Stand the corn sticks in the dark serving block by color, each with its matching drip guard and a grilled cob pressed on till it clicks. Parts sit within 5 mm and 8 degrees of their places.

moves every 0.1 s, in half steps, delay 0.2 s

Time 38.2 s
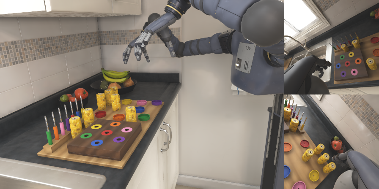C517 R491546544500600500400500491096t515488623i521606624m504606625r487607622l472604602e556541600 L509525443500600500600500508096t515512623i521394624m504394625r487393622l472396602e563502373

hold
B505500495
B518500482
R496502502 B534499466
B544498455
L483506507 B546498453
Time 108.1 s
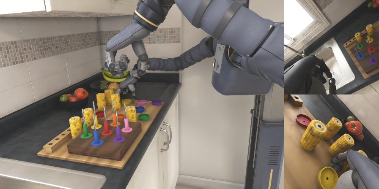C517 R473600547500600500400500498052t515512625i524578625m506579626r490540566l479539560e554564604 L488530385500600500596500474006t517468606i518437608m507457574r490460566l478461560e572523349

Rt501513499i499498500m500498499r500500497l501500497
R500496500t501513499i499496500m500496499
R500482500i499495499m500494498r500500497l501501497
R500464500t501512498i500492499m500492498r500500497l501500497
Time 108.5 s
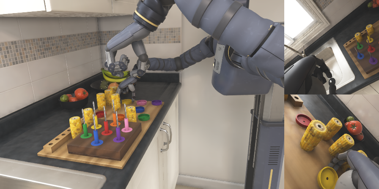C517 R473599547500600500400500498050t515514625i524579626m506579625r490540563l479539557e554564604 L488530385500600500596500474006t517468606i518437608m507457574r490460566l478461560e572523349

R500436500l500500498
R501414496r500500497l500500498
R495406476500502500500
R487412454500504500500i499494499m499494499r500501497l500501498e440480463
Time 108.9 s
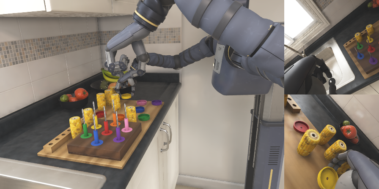C517 R473586547500600500400500498049t515514624i524578625m507578625r490540560l479539555e551559604 L488530385500600500596500474006t517468606i518437608m507457574r490460566l478461560e572523349

R479438427500506500500e427490440
R473464406499506498500e422494424
R470476396500508500500m500494499r499501499l500501498e425492413
R472480396500510500500e430476416
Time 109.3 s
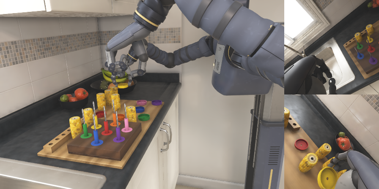C517 R469572532500600500400500502049t515514624i524578625m506578625r490541558l479540553e536556592 L488530385500600500596500474006t517468606i518437608m507457574r490460566l478461560e572524349

R472482396500510500500e436458421
R473482398501510502500r500501499e442446421
R472482396501510502500e450440419
R472482396500510500500e455428415
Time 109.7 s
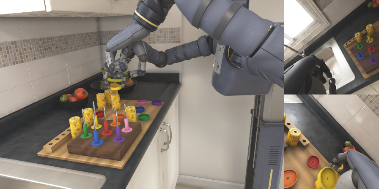C517 R462568508500600500400500509049t515514624i524578625m506578625r490541557l478541551e521548574 L488530385500600500596500474006t517468606i518437608m507457574r490460566l478461560e572523349

R472482396500508500500e465424412
R471480398498508501500e472432402
R473480398498510501500e482448393
R473482398498508501500e493450390 Le502502499
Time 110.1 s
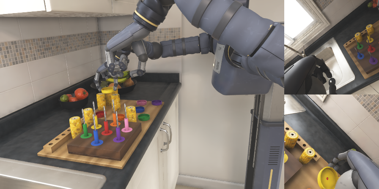C517 R456564485500600501401500516049t515514624i524578625m506578625r490542556l478541551e513532554 L488530385500600500596500474006t517468606i518437608m507457574r490460566l478461560e572523349

R474482401501506502500e505438393
R475484412501506502500e513442392
R481486433499504502500e518464416
R487490456e512486440
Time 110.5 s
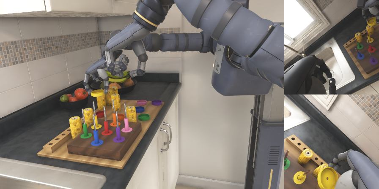C517 R451561466500600501402500522049t515514624i524578625m506578625r490542556l478541551e513523535 L488531385500600500596500474006t517468606i518437608m507457574r490460566l478461560e572524349

R495498481
hold
R499500504
hold
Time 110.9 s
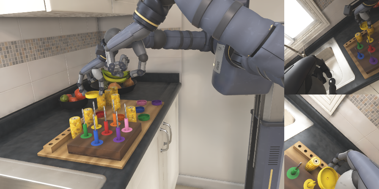C517 R448559457500600500403500523049t515514624i524578625m506578625r490542556l478541551e516518521 L488530385500600500596500474006t517468606i518437608m507457574r490460566l478461560e572523349

R500502500
R499510498t500512499r500501499l500501500
R499520498
R499524498
